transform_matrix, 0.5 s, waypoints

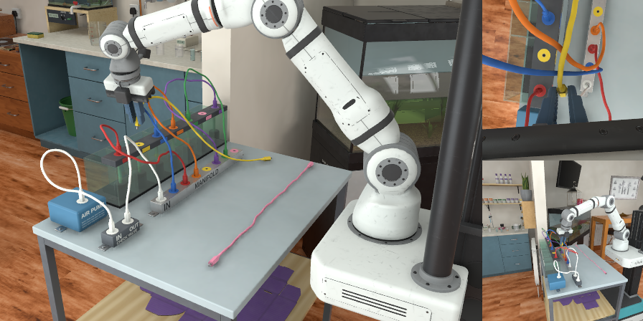R 744 101 251, 10 -30 -95, -98 -21 -4, 14. Camera -60 984 671, 44 -79 -42, -87 -50 2
matrix: 0.189 -0.977 0.102 0.744 -0.930 -0.211 -0.302 0.101 0.317 -0.038 -0.948 0.251; gripper: 0.014

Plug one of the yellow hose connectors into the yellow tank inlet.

matrix: 0.201 -0.965 0.166 0.797 -0.760 -0.261 -0.595 0.050 0.617 -0.007 -0.787 0.198; gripper: 0.000
